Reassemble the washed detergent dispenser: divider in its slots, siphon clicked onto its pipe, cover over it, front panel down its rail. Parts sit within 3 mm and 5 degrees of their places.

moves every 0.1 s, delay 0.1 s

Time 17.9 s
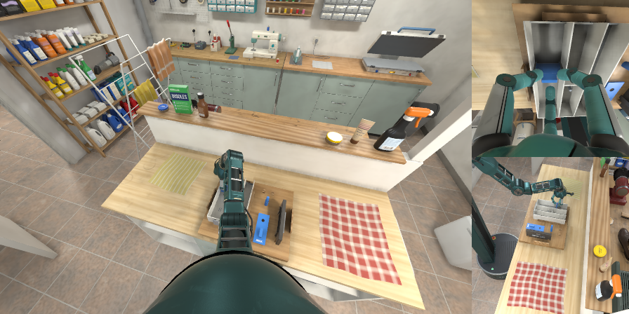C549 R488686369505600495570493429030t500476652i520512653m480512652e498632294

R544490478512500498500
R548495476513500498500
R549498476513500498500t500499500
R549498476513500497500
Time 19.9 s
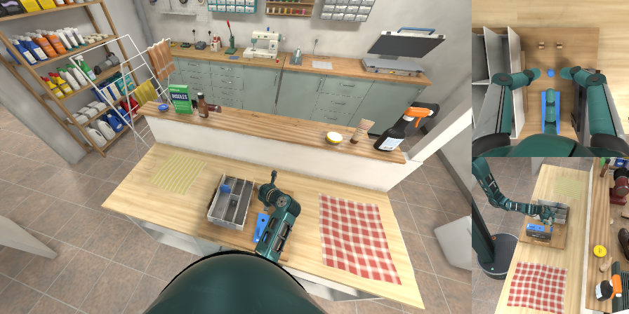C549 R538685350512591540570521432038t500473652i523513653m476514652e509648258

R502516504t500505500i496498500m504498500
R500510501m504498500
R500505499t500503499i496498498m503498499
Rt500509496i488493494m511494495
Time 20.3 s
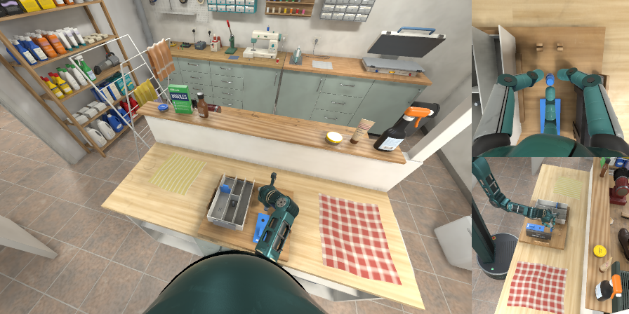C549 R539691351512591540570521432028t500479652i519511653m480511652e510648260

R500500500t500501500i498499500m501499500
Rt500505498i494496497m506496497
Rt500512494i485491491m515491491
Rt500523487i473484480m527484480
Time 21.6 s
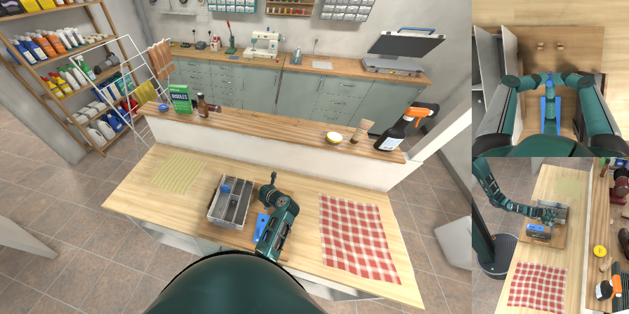C549 R538688351512591540570521432008t500487649i509505648m489506649e510648260

R461471498497500501500
R454474498497500501500
R450482498497500501500
R448490498497500501500
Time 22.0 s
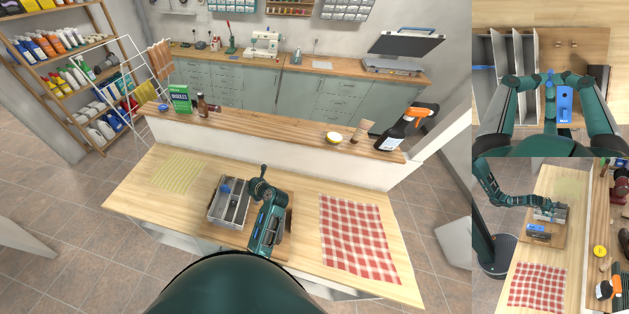C549 R523676350511592537570519431008t500487649i509505648m489506649e506648259

R449496498497500502500
R452500498497500502500
R465505498497500501500
R480508499
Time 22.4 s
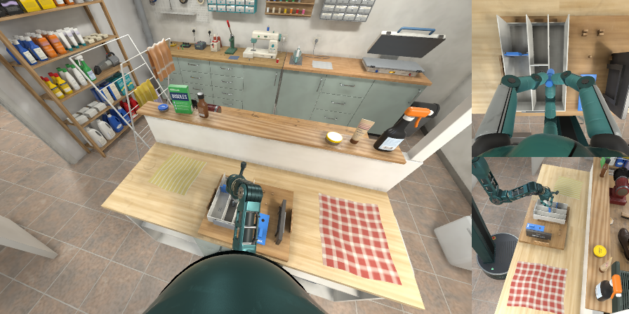C549 R502673349510594533569517430008t500487649i509505648m489506649e501648258

R492509500
R498507500500499501500
R500504500
R501502500
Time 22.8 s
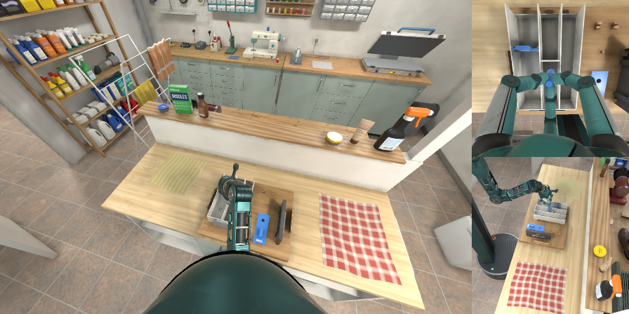C549 R497677349509595531569516430008t500487649i509505648m489506649e500649257

hold
R500500500
hold
hold
R501503500498500502500
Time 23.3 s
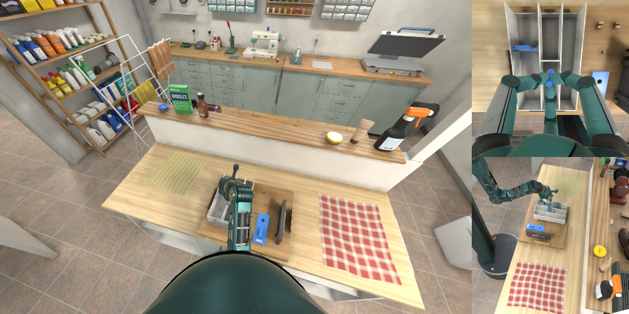C549 R497677349509595531570516430008t500487649i509505648m489506649e500649257

R502506501496500504500
R501507501496500504500
R501507501497500503500
R500508500
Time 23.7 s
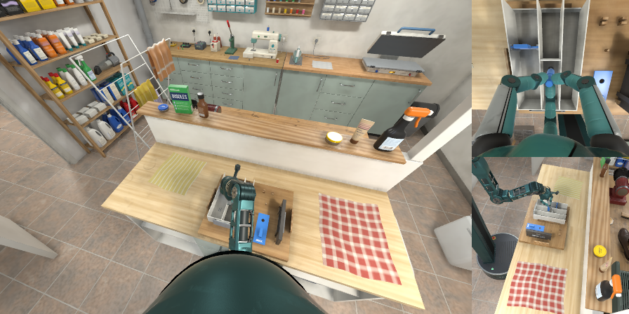C549 R497679349505596527569516429008t500487649i509505648m489506649e500648259

R500509500
R500512499t500524484i473485478m529483475
R500516499
R500517500
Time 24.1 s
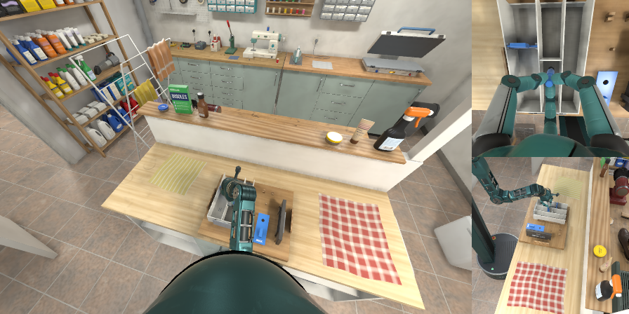C549 R497683349504597526569516429008t500487649i509505648m489506649e501648259

R500516500
R500513500
R500510500
R500511499
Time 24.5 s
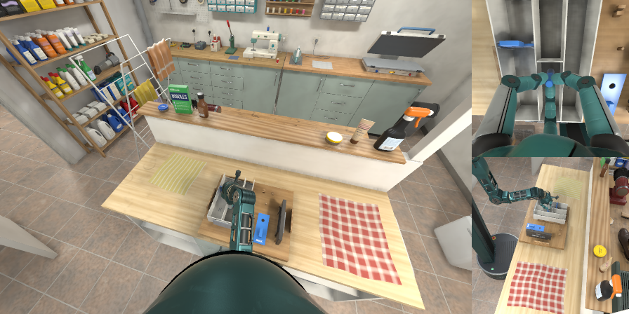C549 R497690349504596526569517429008t500487649i509505648m489506649e500649257

R500514500
R500514500
R500513500i472484476m528484476
R500509500
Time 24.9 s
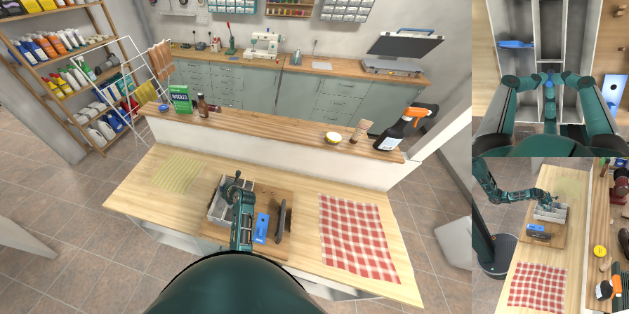C549 R497690351504596528569518429008t500487649i509505648m489506648e500649259

R500504500
R500501500
R500498500
hold
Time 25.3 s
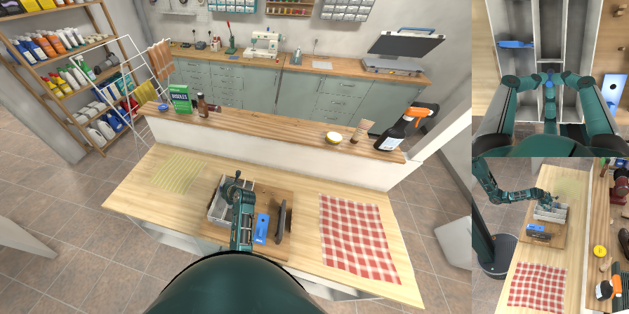C549 R497690349504596526569517429008t500487649i509505648m489506648e500649257

hold
hold
hold
Rt500521486i475485479m527485478
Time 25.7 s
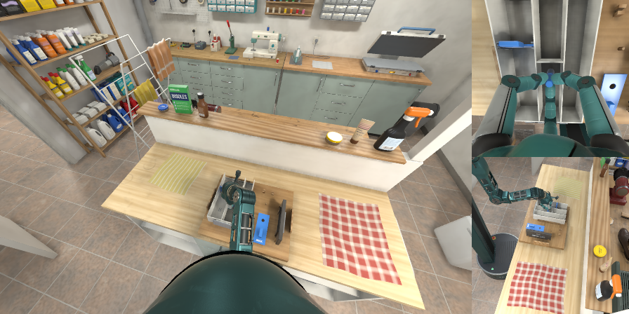C549 R497690349504597526569516429008t500487649i509505648m489506649e500649257

Rt500510495i487493492m513492492
R500498500t500499500i499500500m500500501
R500491500i501500500m499500500
R500481500
R500476500t500501499
R500479499t500501500
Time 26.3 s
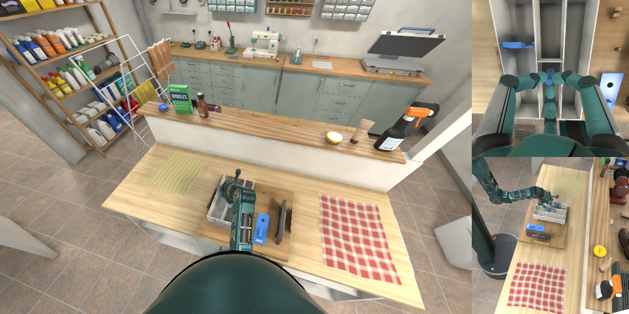C549 R497686349504596526569517429011t500485649i510506649m487508650e500649258

R500488499t500497501i505503502m498501501
R500496500t500495502i507504503m496502502
Rt500495503m495503503
R500500500t500496502i504503502
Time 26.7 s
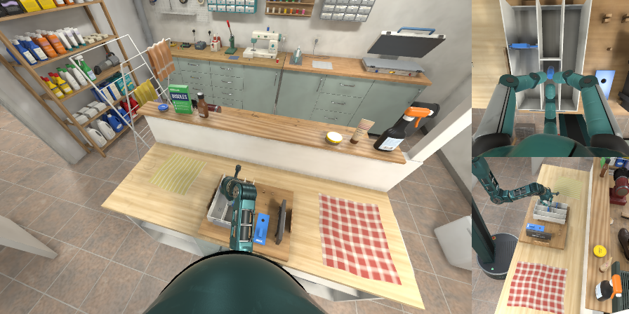C549 R497680349504596526569517429016t500483650i513508650m486508650e501648259

R499500500m497502501
Ri502501501 B495500501
B484500504
B469500508
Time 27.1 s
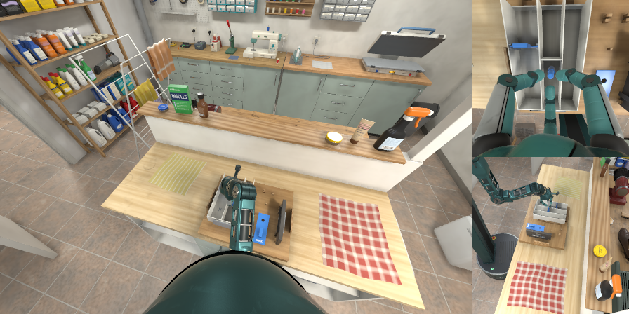C549 R497680349504597526569516429025t500479652i517510652m482510652e501648259

B456500512
B446499515
B440499517
B439499516
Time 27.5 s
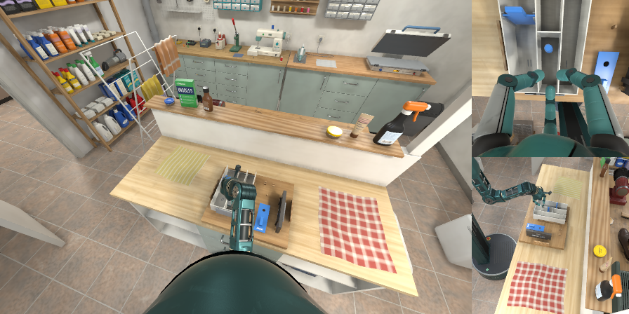C549 R497680349504597526569516429025t500479652i518510652m482511652e501648259

B443499514
B451499513
B462500510
B476500506
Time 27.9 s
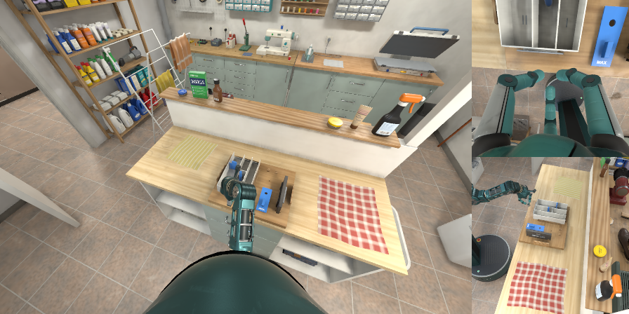C549 R497680350504596526569517429025t500479652i518510652m482511652e501648261

hold
hold
hold
hold
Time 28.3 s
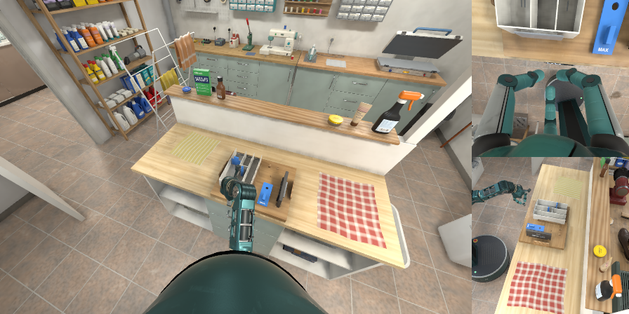C549 R497680350504596527569517429025t500479652i518510652m482511652e501648260

hold
hold
hold
hold
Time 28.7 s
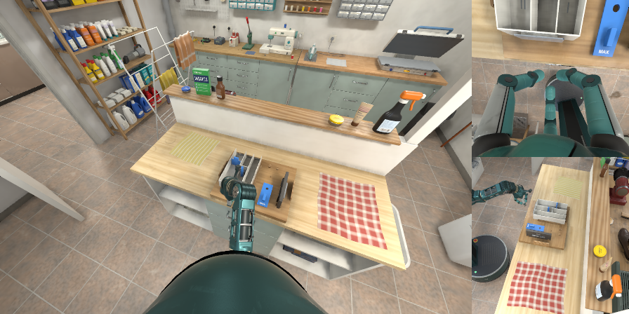C549 R497680349504596526569516429025t500479652i518510652m482511652e501648260

hold
R510504503500497498500t500496500i504502500m497502500
R523506503501493496500t500492500i507504500m494504500
R537510504503489494500
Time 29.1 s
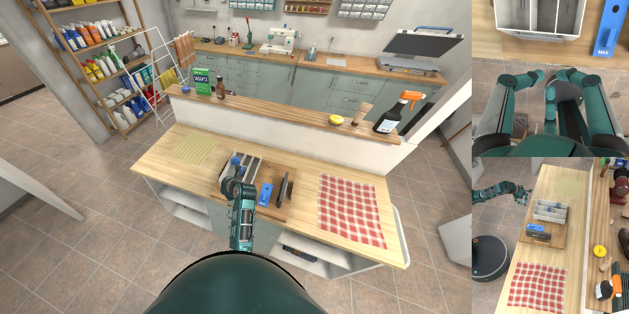C549 R498681349505596526570516430027t500478652i519511652m481511652e501648259

R548513505503486492500t500496500
R553515507503485492500
R553515508503485491500
R550514507503486491500
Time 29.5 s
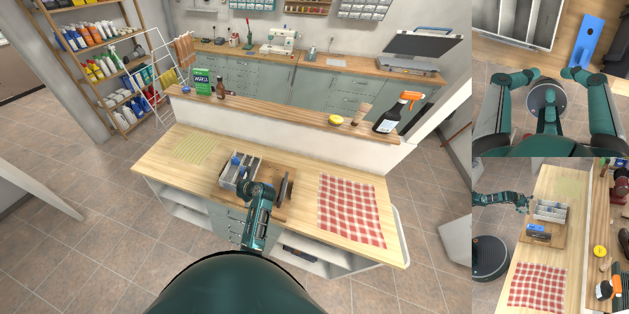C549 R517686352509595531583511445040t500471652i525514652m476514652e506647263

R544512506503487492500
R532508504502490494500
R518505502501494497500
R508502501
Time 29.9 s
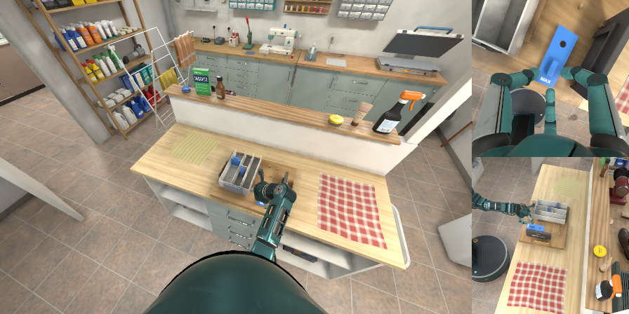C549 R535691355512592537592503462041t500471652i525514652m475514652e513645268

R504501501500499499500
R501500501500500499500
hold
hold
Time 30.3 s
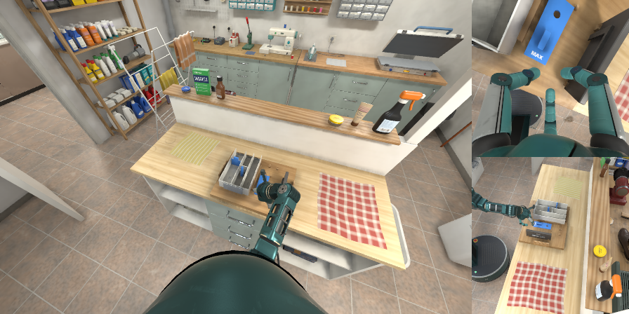C549 R538692355513592538593502464041t500471652i525514652m475514652e515644269

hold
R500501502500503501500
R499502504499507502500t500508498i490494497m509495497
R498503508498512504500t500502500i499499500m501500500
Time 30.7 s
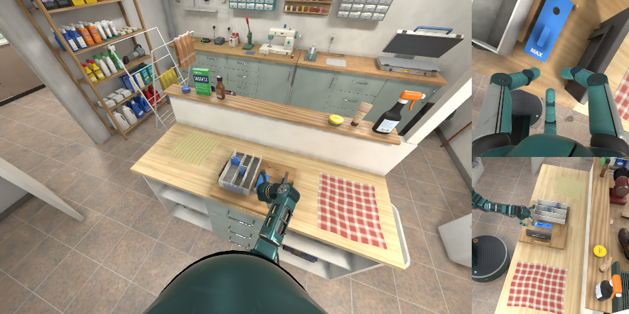C549 R538692355513592538593502463041t500471652i525514652m475514652e514644270

R497503510497516505500t500506499i493496498m507496498
R497503511497517506500t500514494i483490491m518490491
R497503511497517506500t500502500i497498500m502499500
R498504511497517506500t500494503i507504504m493504504
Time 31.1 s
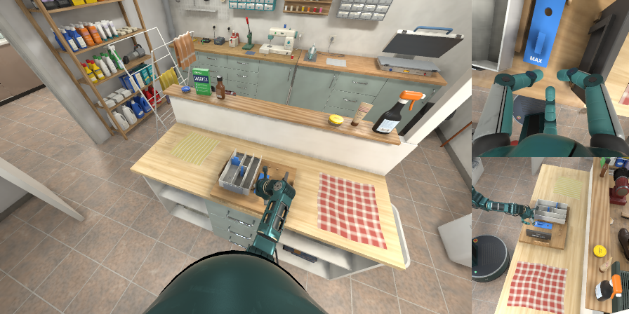C549 R537693359514594531583506444020t500480650i515509649m485509649e514643272

R497504511497517505500t500490504i512507506m488507506
R497503511497517505500
R497503512497517505500
R498504511497518506500
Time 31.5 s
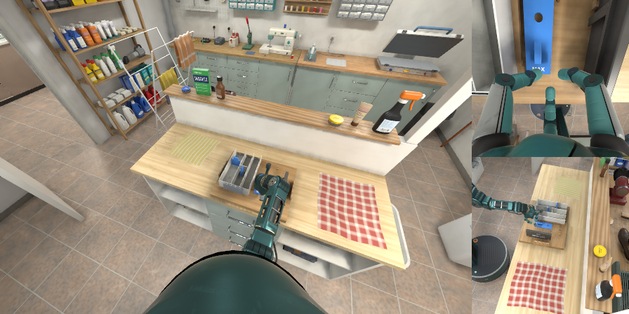C549 R536695363513597523565509425033t500475652i521512652m479512652e514641276

R498504511497517506500
R497504511497517506500
R497503511497517505500
R497504511497517505500
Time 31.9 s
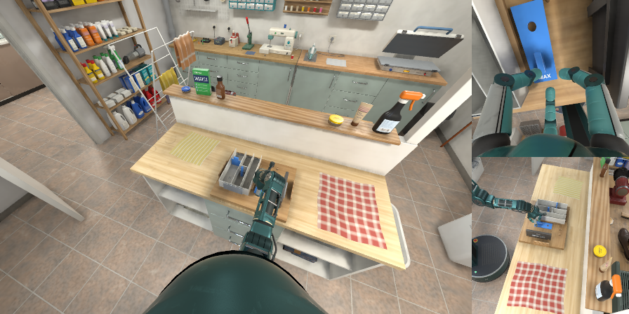C549 R535697368509598515543510410034t500474652i522513653m478513652e514639282

R498505511497517505500
R498508508498514504500
R499510505499509503500
R500510503
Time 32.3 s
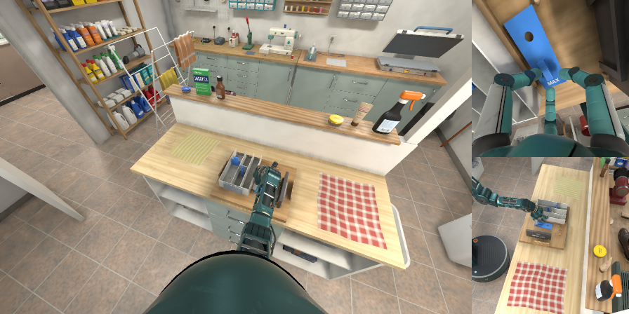C549 R533699372504599509520508402035t500474652i522513653m478513652e514636287

R500508501500502500500
R500505500
R500502499500500500500
hold
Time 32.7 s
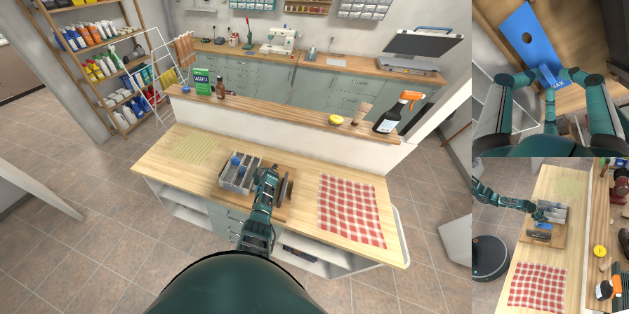C549 R533703373503600508515508401034t500475652i522513653m478513652e514634289

Rt500502500i497499500m502499500
Rt500505500i496497500m504498500
hold
Rt500505500i495497500m504498500
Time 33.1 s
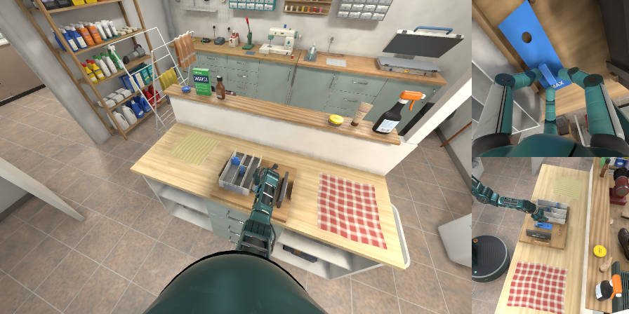C549 R533703373503600508515508402031t500476652i520512653m480512652e514635289

Rt500505500i495497500m504498500
Rt500505500i495497500m504498500
Rt500505500i499500500m504498501
R500500500t500506499i500500499m504498500
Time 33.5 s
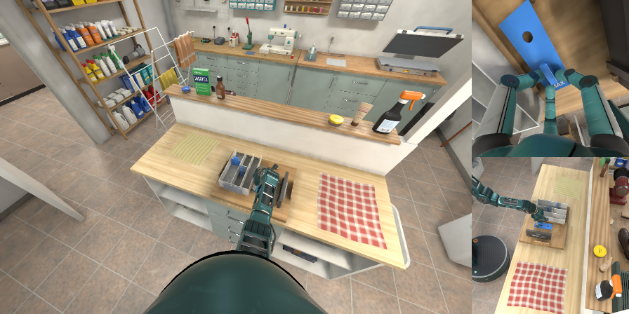C549 R533703373503600509516508402021t500481653i516509653m484509652e514635289

Rt500507499m505497500
Rt500507499m505497500
Rt500506499m505497500
Rt500507499m500500499
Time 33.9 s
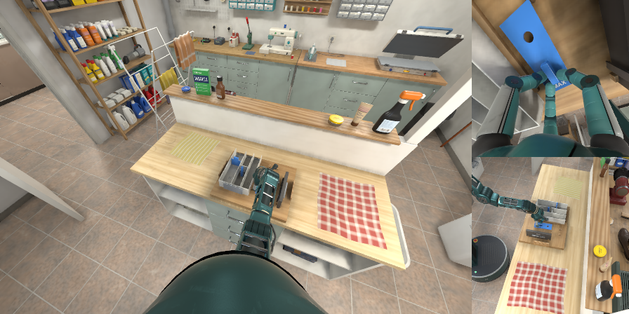C549 R533703373503600508516508402016t500486653i518510653m489507653e514635289

Rt500507499i498499499
Rt500507499
Rt500507496i490494495m508495496
Rt500518488i475485485m523487485
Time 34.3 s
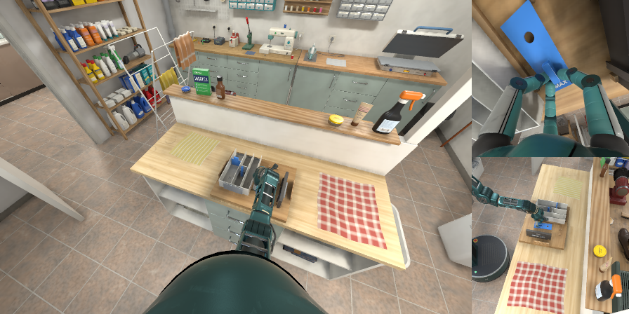C549 R533703373503600509516508402014t500491654i520511654m489506652e514635289

Rt500527480i463478472m533481472
Rt500529478i460477467m532481469
hold
Ri461477468
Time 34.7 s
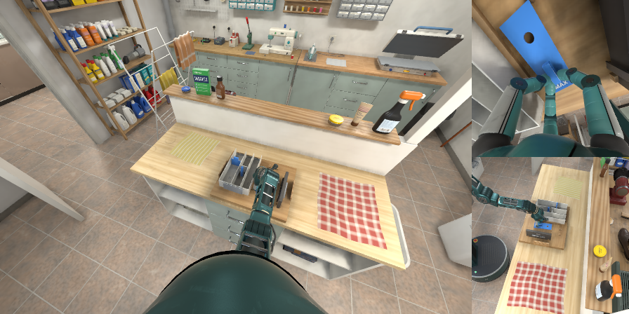C549 R533703373503600508516508402006t500494651i518511653m495503650e514635289

hold
hold
R500491500
R498482501
R491472503502500499500
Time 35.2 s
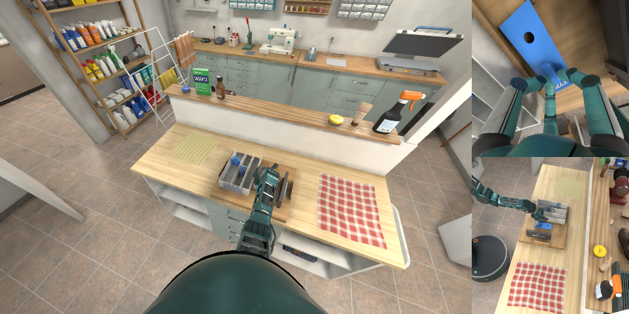C549 R533700373503600509516508402006t500494651i518511653m495503649e514635288

R483465505504500499500
R476461507505500498500
R470461509504500498500
R463469512501500499500
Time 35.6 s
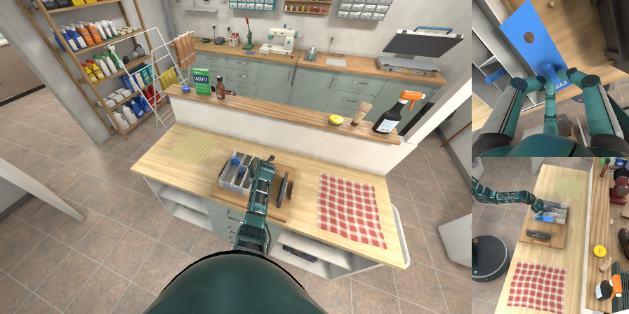C549 R525686375506599514516513402006t500494651i518511653m495503649e510637286

R458478515498500499500
R456489515496500500500
R459497514494501500500
R469501511495501500500
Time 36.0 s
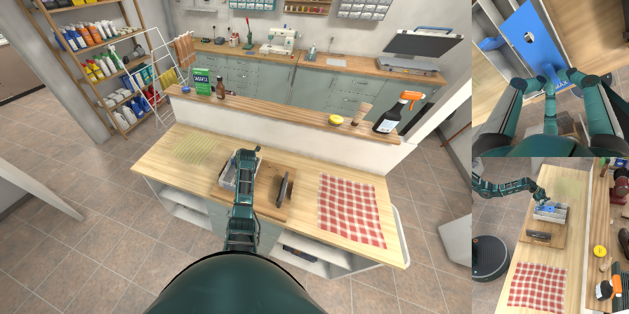C549 R508678381506599511516510402006t500494651i518511653m495503649e503634291

R481503507497500500500
R492505502
R498504500
R500503499
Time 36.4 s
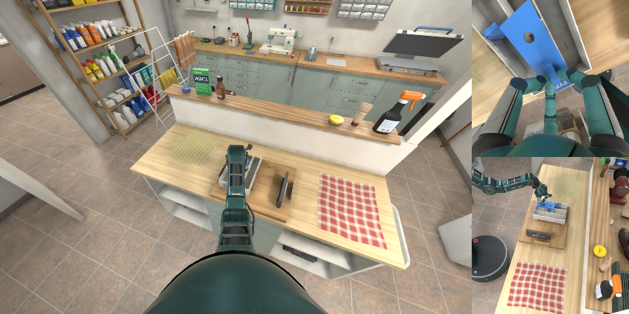C549 R501679384507600507515506401006t500494651i518511653m495503649e500630297

R500502500
hold
hold
R500500500
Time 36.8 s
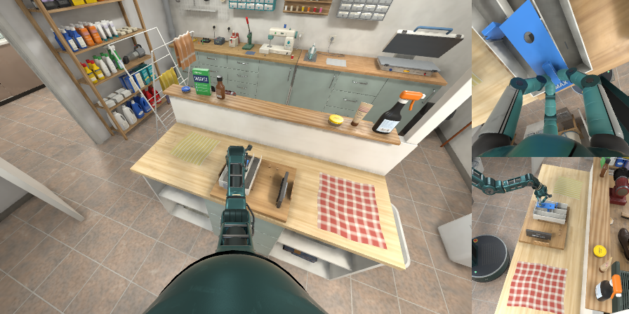C549 R501680384506600507515506401006t500494651i518511653m495503649e499630296

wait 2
R501501499498500501500
R500502499495500502500
R500502500493500503500
R500503500492500503500
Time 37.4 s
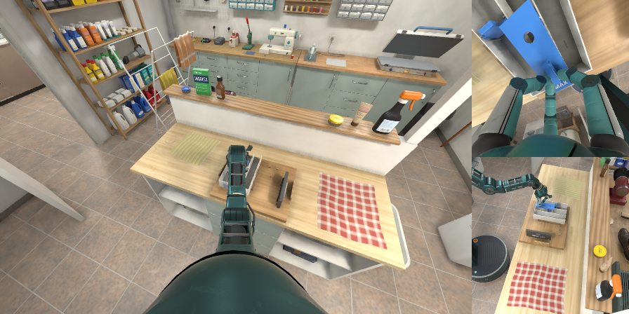C549 R501681383505600504515503401006t500494651i518511653m495503649e500629298

R500504500
R501506500498500501500
R500509499
R500510499m531482470
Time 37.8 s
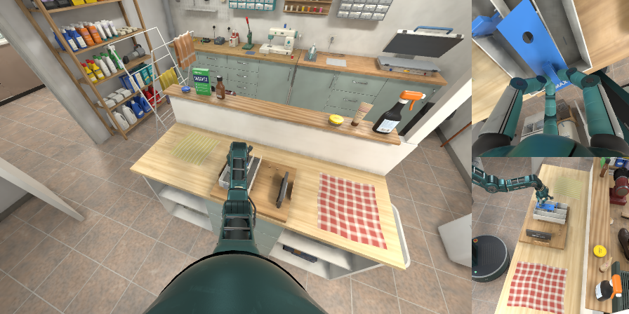C549 R501683383502600496515496401006t500494651i518511652m495503649e500626302

R500513500
R500515500
R500514501
R501511500
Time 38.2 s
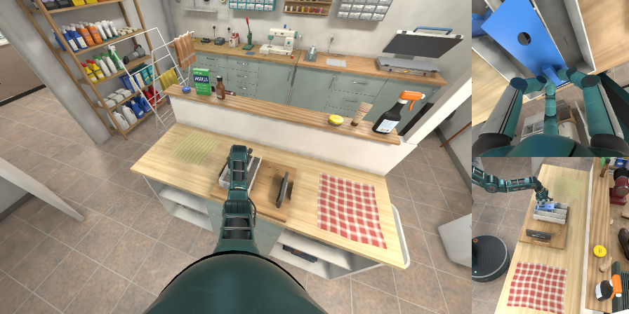C549 R501687383502600496515496401005t500495650i519511653m495503649e501626302

R501509500
R501508500
hold
hold
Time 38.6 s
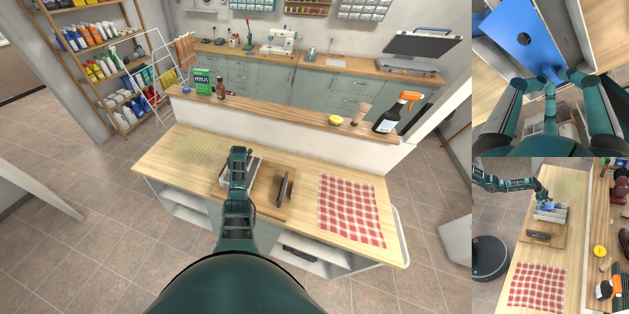C549 R501687384502600497515497401005t500495650i518511652m495503649e501625303

R501501500499500500500
R501495500
R500490499496501502500
R500487498492501503500
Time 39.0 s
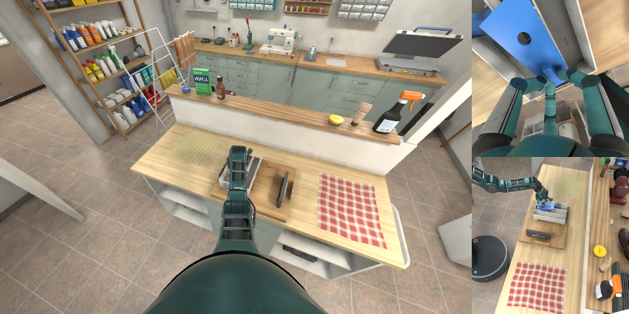C549 R501687383503600497515496401005t500494650i518511652m495503649e500626302

R500487497489502504500
R500489497488502504500
R499493498490501504500
R499496500494501502500
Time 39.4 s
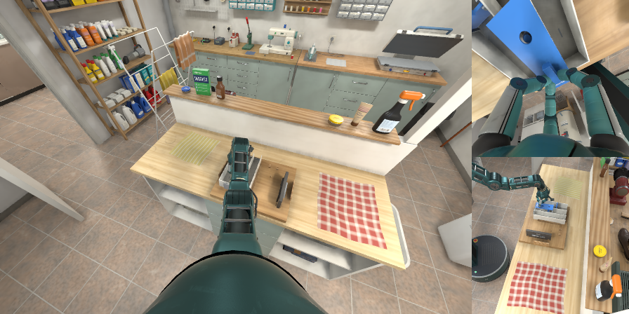C549 R501682381497598483513483402005t500494650i518511652m495503649e502618309

hold
hold
R500499499500500500500
R500499499
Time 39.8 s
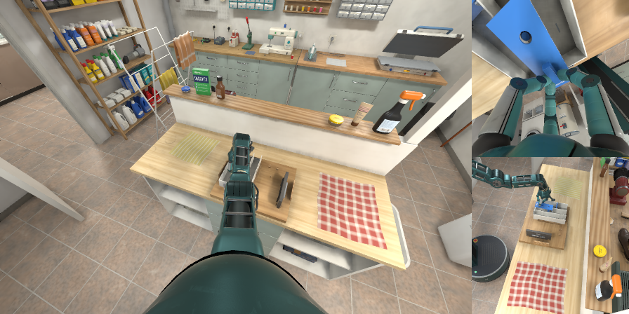C549 R500681381495597477512478403005t500494650i518511652m495503649e502614311

hold
hold
hold
R502500499 B500500502
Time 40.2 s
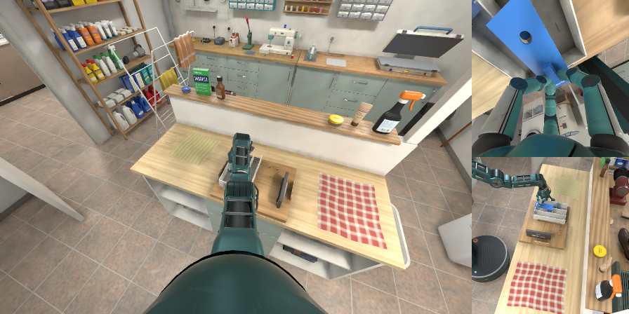C549 R500681381495597477512478403005t500494650i518511652m495503649e502614311

R504500498 B501500505
R505500497500501500500 B503500509
R506500497 B504500512
R509500497500502500500 B504500515
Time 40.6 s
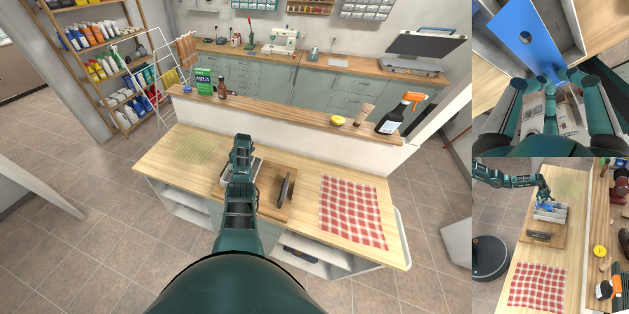C549 R502681380495597477512478403005t500494650i518511652m495503649e503615311

R512500495500503500500 B505500517
R515500493500503500500 B506500520
R518500492500503500500 B506500521
R520500492499503500500 B506500522
